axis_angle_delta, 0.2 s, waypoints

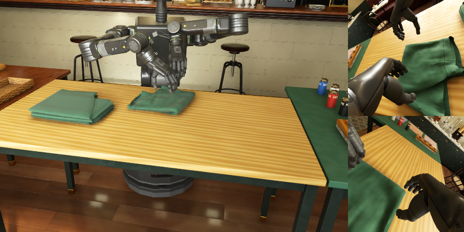R 572 -12 896, -9 2 -100, 33 94 -1, 60, tips 15 9 124, 21 84 125, 4 85 125, -13 85 122, -27 86 109. L 382 41 897, -5 -10 -99, -98 -17 6, 60, tips 15 -9 124, 21 -84 125, 4 -84 125, -13 -85 122, -27 -87 109. Base. Camera 1815 -90 1339, -90 9 -42, 9 100 2

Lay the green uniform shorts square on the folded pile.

right position: 0.4 1.2 -0.6; rotation: -0.75 0.66 0.00 1.2; thumb: 0.0 0.0 0.0; index: 0.0 0.0 0.0; middle: 0.0 0.0 0.0; ring: 0.0 0.0 0.0; little: 0.0 0.0 0.0
left position: 0.5 1.6 -0.6; rotation: -0.06 0.02 1.00 8.5; thumb: 0.0 0.0 0.0; index: 0.0 0.0 0.0; middle: 0.0 0.0 0.0; ring: 0.0 0.0 0.0; little: 0.0 0.0 0.0
base: 0.0 0.0 0.0
